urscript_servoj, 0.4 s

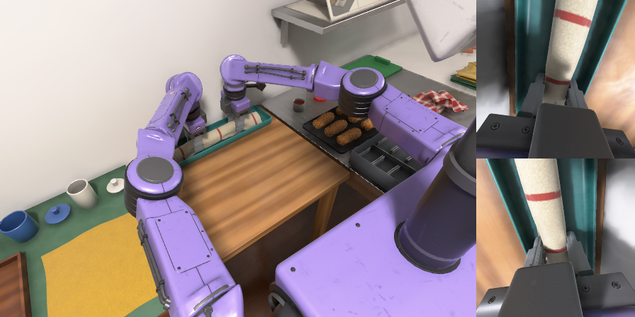R joints 99 7 76 43 -47 -100 -28, 673 -85 828, 10 0 -99, 99 5 10, 34. L joints 101 6 72 44 -44 -98 -21, 665 72 828, 10 1 -99, -99 -5 -10, 34. Torso joints 588. Base. Camera 21 253 1399, 63 -32 -71, -52 -85 -7
servoj([1.7226, 0.1172, 1.3304, 0.7443, -0.8286, -1.7385, -0.4823]) # right
rq_move(164) # right
servoj([1.7576, 0.0968, 1.2558, 0.7731, -0.7743, -1.7086, -0.3582]) # left
rq_move(164) # left
set_torso([0.588])
set_base([0.000, 0.000, 0.0000])

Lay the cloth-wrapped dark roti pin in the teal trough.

servoj([1.7245, 0.1356, 1.3244, 0.7832, -0.8326, -1.7237, -0.4684]) # right
rq_move(191) # right
servoj([1.7614, 0.1150, 1.2481, 0.8153, -0.7809, -1.6904, -0.3405]) # left
rq_move(191) # left
set_base([0.000, 0.000, 0.0001])
